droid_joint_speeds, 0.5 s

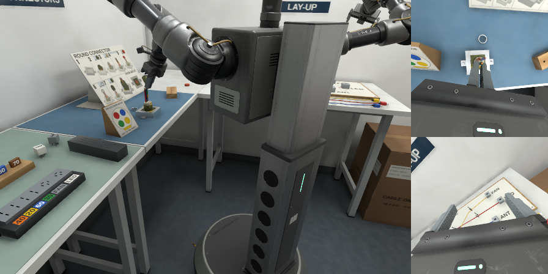R joints 76 141 -41 108 -71 -9 -40, 106 -813 1259, 45 -76 -47, -89 -35 -29, 110. L joints 126 21 -123 128 -72 -8 34, 515 225 997, 44 18 -88, 39 -92 1, 5. Torso joints 684. Base. Camera -505 700 1292, 70 -56 -45, -62 -79 1

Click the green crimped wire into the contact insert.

[0.00, 0.00, 0.00, 0.00, 0.00, 0.00, 0.00, 0.00, -0.03, -0.01, -0.01, 0.00, 0.00, -0.03, 0.01, 1.00, 0.000, 0.000, 0.000, 0.000]
